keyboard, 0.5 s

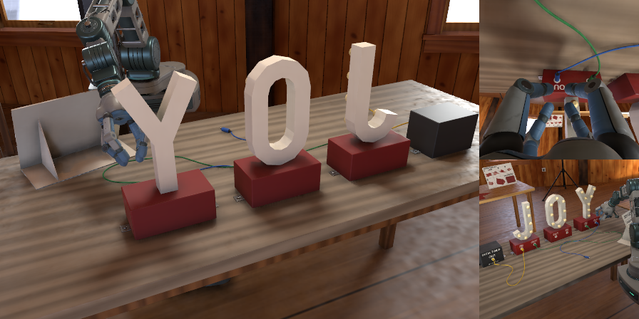R -274 481 943, 32 76 -57, 87 -47 -13, 35, tips 0 -27 157, 27 0 158, 0 27 157, -28 0 157. Base. Camera 599, -1 47 88, 100 3 0

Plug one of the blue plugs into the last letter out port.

> d8 f50 s19 k2 e3 l1 x17 thumb 0 9 -2 index -12 0 -4 middle 0 -13 -3 ring 11 0 -3
